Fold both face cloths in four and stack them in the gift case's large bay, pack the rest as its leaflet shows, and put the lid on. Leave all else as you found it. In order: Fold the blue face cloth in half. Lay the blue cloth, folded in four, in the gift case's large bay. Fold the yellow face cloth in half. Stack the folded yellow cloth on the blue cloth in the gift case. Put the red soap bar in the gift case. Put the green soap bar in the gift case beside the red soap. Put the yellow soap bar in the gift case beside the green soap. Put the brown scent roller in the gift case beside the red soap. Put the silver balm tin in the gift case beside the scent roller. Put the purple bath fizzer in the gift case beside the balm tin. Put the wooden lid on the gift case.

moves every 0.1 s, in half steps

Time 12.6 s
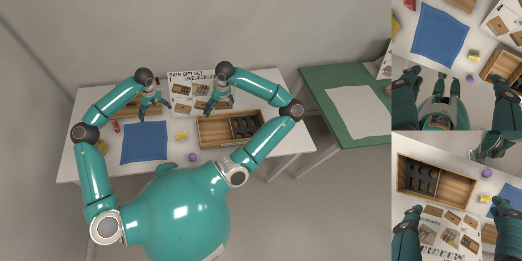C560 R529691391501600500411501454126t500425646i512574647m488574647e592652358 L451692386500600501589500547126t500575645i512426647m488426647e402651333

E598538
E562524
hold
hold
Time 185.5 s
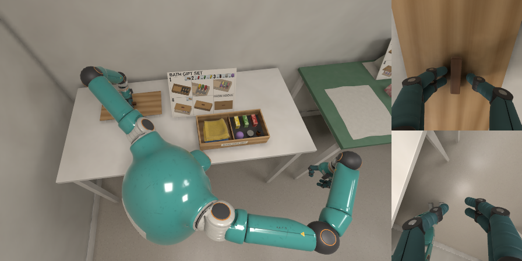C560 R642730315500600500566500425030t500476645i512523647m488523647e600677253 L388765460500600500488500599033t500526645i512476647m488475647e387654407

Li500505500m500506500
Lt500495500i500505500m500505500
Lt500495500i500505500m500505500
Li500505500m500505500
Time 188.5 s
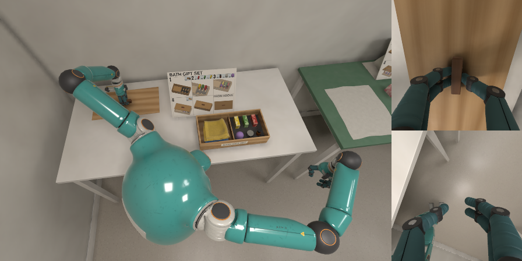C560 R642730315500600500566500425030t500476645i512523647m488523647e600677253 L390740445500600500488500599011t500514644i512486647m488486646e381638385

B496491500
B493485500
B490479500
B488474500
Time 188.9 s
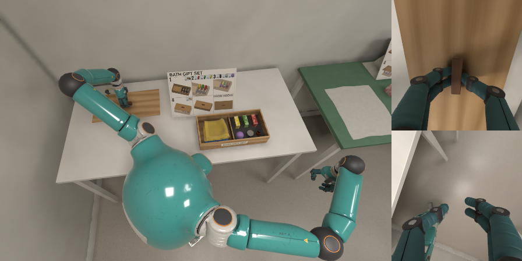C560 R643730309500600500566500425030t500476645i512523647m488523647e602677247 L391740439500600500488500599011t500514644i512486647m488486646e383638379

B486470500
L501496498 B484467500
B483465500
B483464500
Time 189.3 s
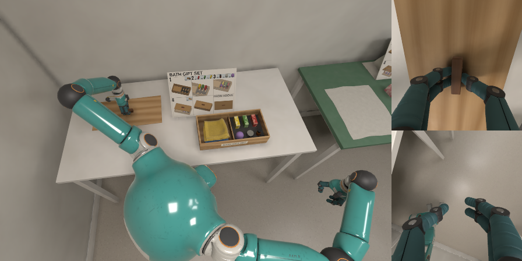C560 R648730294500600500566500425030t500476645i512523647m488523647e606677232 L396740424500600500488500599011t500514644i512486647m488486646e387638364

B483465500
B484467500
B485469500
B487472500
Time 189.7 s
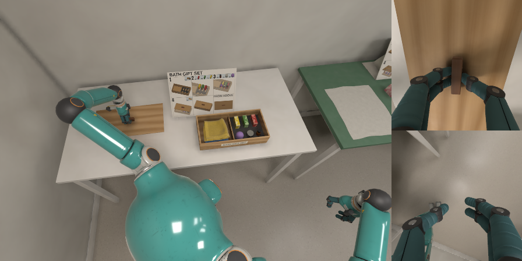C560 R652730278500600500566500425030t500476645i512523647m488523647e610677217 L400740408500600500488500599011t500514644i512486647m488486646e392638349

B489477500
B492483500
B495489500
B498495500
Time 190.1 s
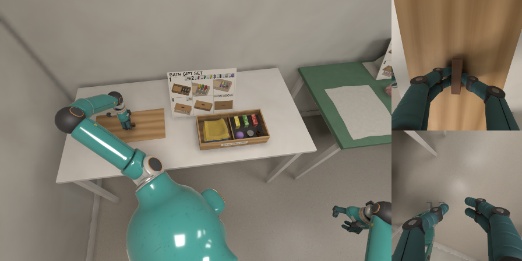C560 R655730270500600500566500425030t500476645i512523647m488523647e613677208 L403740399500600500488500599011t500514644i512486647m488486646e394638340

hold
hold
hold
Lt500471483i500526487
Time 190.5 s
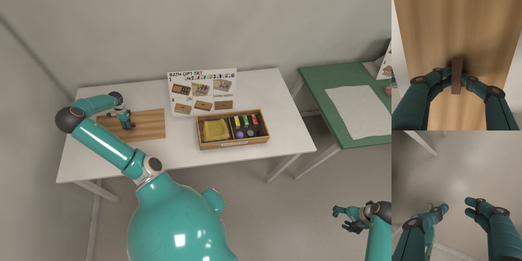C560 R655730270500600500566500425030t500476645i512523647m488523647e613677208 L403740400500600500488500599011t500514644i512486647m488486646e394638340

hold
hold
hold
E506499
E527496
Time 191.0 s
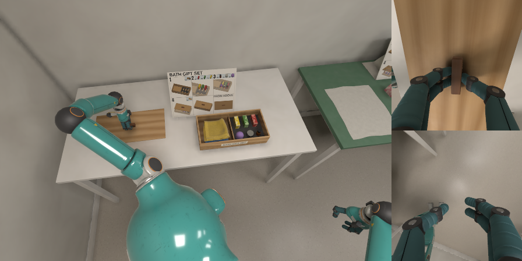C560 R655730270500600500566500425030t500476645i512523647m488523647e613677208 L403740400500600500488500599011t500514644i512486647m488486646e394638340

E559491
E588487
E603484
E597485
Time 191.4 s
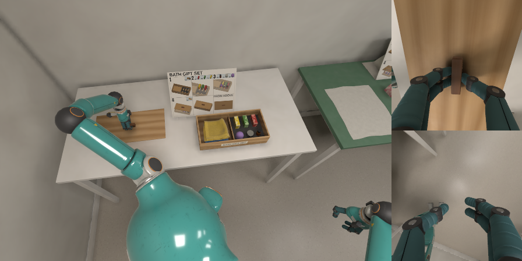C560 R655730270500600500566500425030t500476645i512523647m488523647e613677208 L403740400500600500488500599011t500514644i512486647m488486646e394638340

E571489
hold
hold
hold
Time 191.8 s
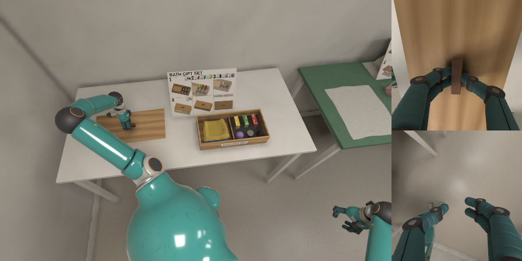C560 R655730270500600500566500425030t500476645i512523647m488523647e613677208 L403740400500600500488500599011t500514644i512486647m488486646e394638340

hold
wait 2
L502496499
L513496500
L527496500
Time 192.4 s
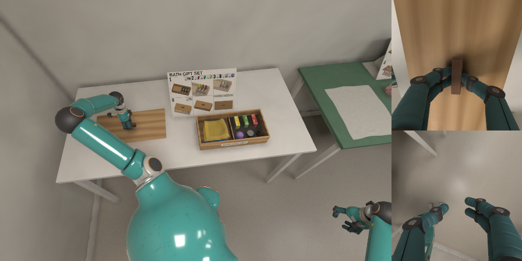C560 R655730270500600500566500425030t500476645i512523647m488523647e613677208 L404740400500600500488500599011t500514644i512486647m488486646e394638340

L548494498
L566490499
L588488501
L601488501
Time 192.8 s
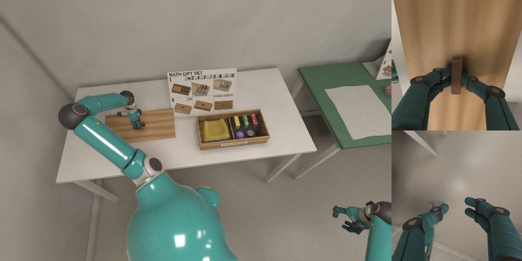C560 R655730270500600500566500425030t500476645i512523647m488523647e613677208 L420738400500600500489500599011t500514644i512486647m488486646e397637343

L607488501
L608490499e510518539
L607492501
L607494503
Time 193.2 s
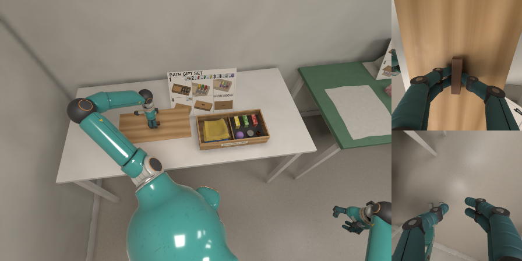C560 R655730270500600500566500425030t500476645i512523647m488523647e613677208 L443737400499600500489500599011t500514644i512486647m488486646e399640351

L609498503498500501500
L609498503
L607498503
L607500503
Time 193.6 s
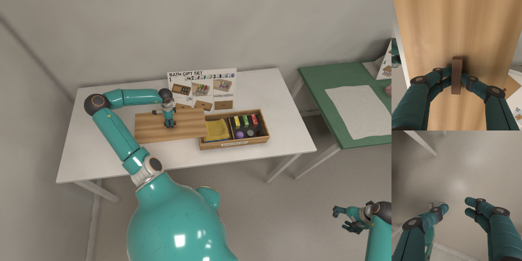C560 R655730270500600500566500425030t500476645i512523647m488523647e613677208 L466737400499600499489501599011t500514644i512486647m488486646e404651365

L608500505
L608500505498500499500
L610500505
L609502503500500500500e580574557
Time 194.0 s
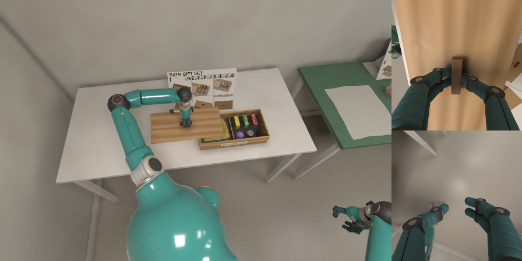C560 R655730270500600500566500425030t500476645i512523647m488523647e613677208 L486737401499600498489502599011t500514644i512486647m488486646e416669380

L609502503e592562550
L607500503500500500500e598552540
L607498503500500500500
L605502502
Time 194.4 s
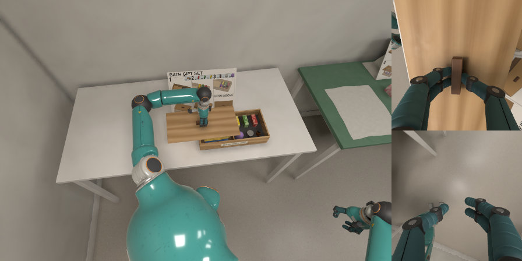C560 R655730270500600500566500425030t500476645i512523647m488523647e613677208 L509737402498600498489502599011t500514644i512486647m488486646e437681389

L607504501i500527486
L607500503500500500500
L607500503
L606502504
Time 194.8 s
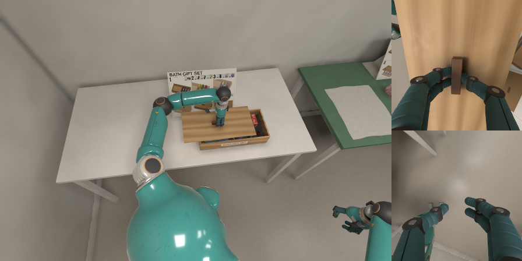C560 R655730270500600500566500425030t500476645i512523647m488523647e613677208 L535738403498600497489503599011t500514644i512486647m488486646e461687391

L599508504500500500500
L589512503
L570512502
L549510502
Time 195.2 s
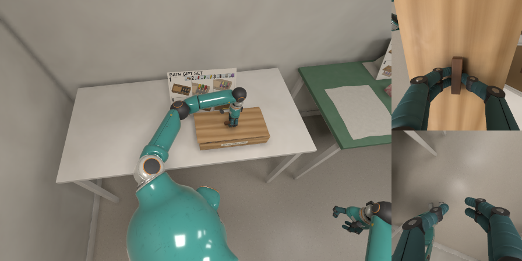C560 R655730270500600500566500425030t500476645i512523647m488523647e613677208 L553741404498600496488503599011t500514644i512486647m488486646e481689387

L527506500
L513502500
hold
L500498500
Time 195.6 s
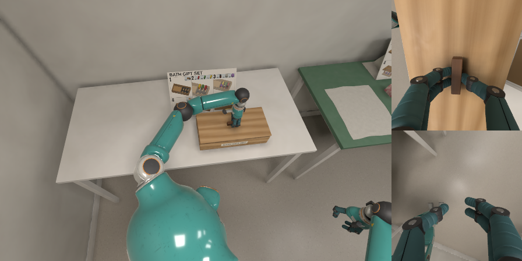C560 R655730270500600500566500425030t500476645i512523647m488523647e613677208 L555742404498600497489503599011t500514644i512486647m488486646e485689385

hold
hold
hold
L498500501
hold
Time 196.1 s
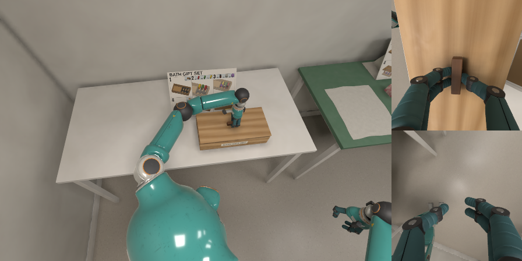C560 R655730270500600500566500425030t500476645i512523647m488523647e613677208 L555742404498600497488503599011t500514644i512486647m488486646e485689385

L497504503
L497506503499502498500
L496508501
L498508499
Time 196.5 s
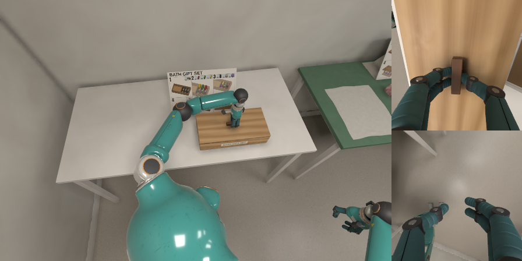C560 R655730270500600500566500425030t500476645i512523647m488523647e613677208 L555744404499600497489503599011t500514644i512486647m488486646e484690385

L498510501
L500510500
L500508500
L499510498
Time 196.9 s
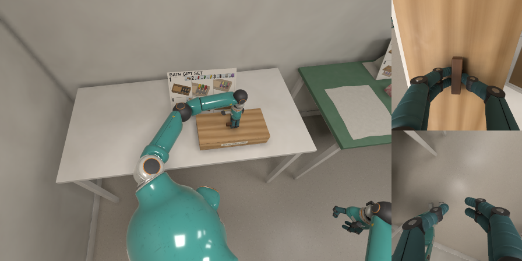C560 R655730270500600500566500425030t500476645i512523647m488523647e613677208 L555745404499600497489503599011t500514644i512486646m488486646e484691385

L498510499
L500498500
hold
hold
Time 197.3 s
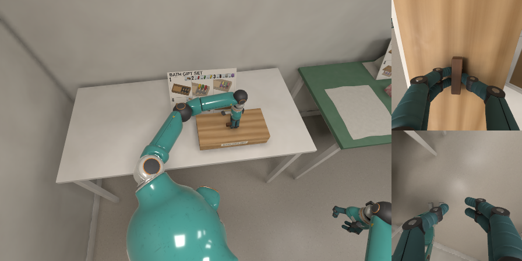C560 R655731270500600500566500425030t500476645i512523647m488523647e613677208 L555746404499600497489503599011t500514644i512486646m488486646e484691385

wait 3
L498500501t500476488i500522490m500520491
Lt500491496i500509497m500508497
Lt500501500i500499500m500499500
Lt500502500i500498500m500498500
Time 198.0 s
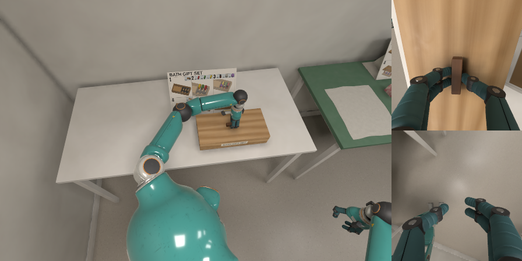C560 R655730270500600500566500425030t500476645i512523647m488523647e613677208 L555746404499600497489503599014t500516645i512485647m488485646e484691385

Lt500503500i500497500m500497500
Lt500503500i500497500m500496500
Lt500512501i500488500m500488500
Lt500513501i500487500m500487500
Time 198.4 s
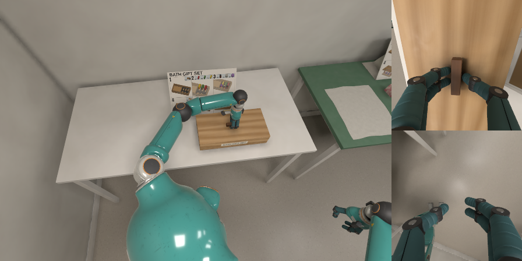C560 R655730270500600500566500425030t500476645i512523647m488523647e613677208 L554746405499600497489503599024t500520645i512480647m488480647e483691385

Lm500490500
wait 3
Lt500501500
hold
hold
L500496500
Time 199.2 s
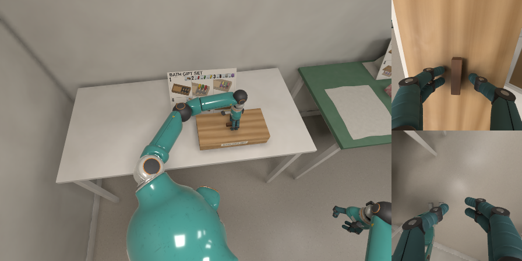C560 R655730270500600500566500425030t500476645i512523647m488523647e613677208 L554746405499600497489503599045t500531646i512469647m488470647e484691385

L499490498
L497470497
L494450493
L480434481
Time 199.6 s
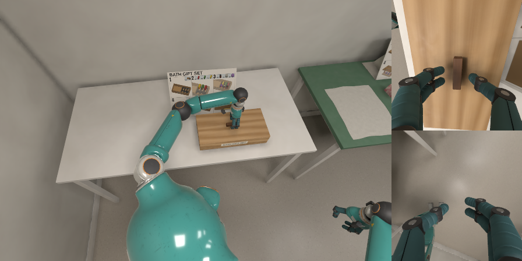C560 R655730270500600500566500425030t500476645i512523647m488523647e613677208 L554741404499600497489503599045t500531646i512469647m488470647e483688386

L463430467
L446432452
L435440442
L432448441e431462512
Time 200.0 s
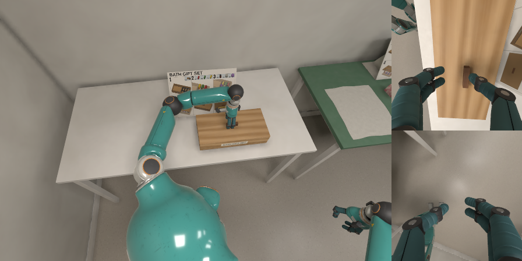C560 R655730270500600500566500425030t500476645i512523647m488523647e613677208 L543726394499600497489502599045t500531646i512469647m488470647e471683390

L437452444e438456508
L451462456
L468476470
L485486486
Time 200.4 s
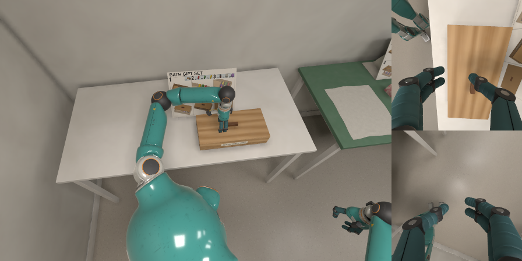C560 R655731270500600500566500425030t500476645i512523647m488523647e613677208 L532718385499600497489503599045t500531646i512469647m488470647e460676391

hold
hold
hold
hold
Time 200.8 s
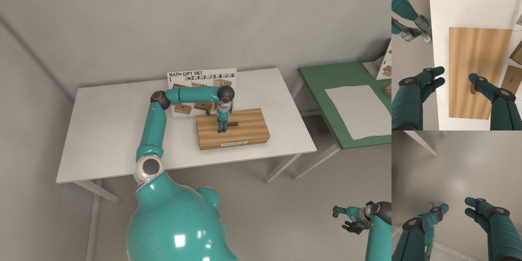C560 R655730270500600500566500425030t500476645i512523647m488523647e613677208 L532717384499600497489503599045t500531646i512469647m488470647e460676391

hold
hold
hold
hold
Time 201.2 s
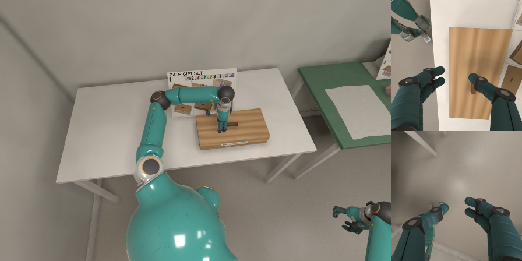C560 R655730270500600500566500425030t500476645i512523647m488523647e613677208 L532717384499600497489503599045t500531646i512469647m488470647e460676391

done
